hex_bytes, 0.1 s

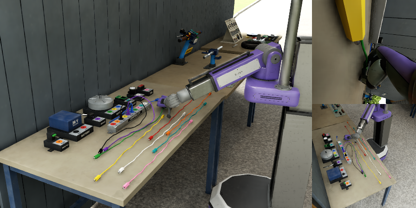R 76 803 1979, 35 59 73, -87 -7 48, 0, tips 16 35 102, 19 61 104, 6 35 83, -8 30 76, -17 31 67. Base. Camera 805, 0 37 93, 100 -1 0

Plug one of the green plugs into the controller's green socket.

800800800800800800FFF8048127FF8008008008007F87EF8017FB7F17FF7FB7ED800800800
